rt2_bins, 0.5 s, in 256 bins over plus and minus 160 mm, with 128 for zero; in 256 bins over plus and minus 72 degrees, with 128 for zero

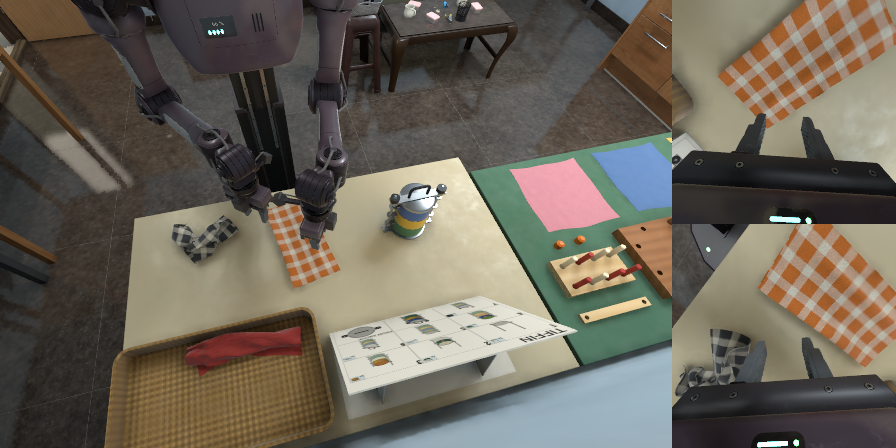R 338 -62 108, 0 0 -100, 62 78 0, 44. L 446 89 109, 1 0 -100, -86 51 -1, 44. Base. Camera 838 35 844, -49 13 -86, 24 97 1

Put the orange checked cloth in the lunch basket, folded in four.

0 149 145 131 128 128 95 153 103 130 131 128 128 161 152 128 128 128
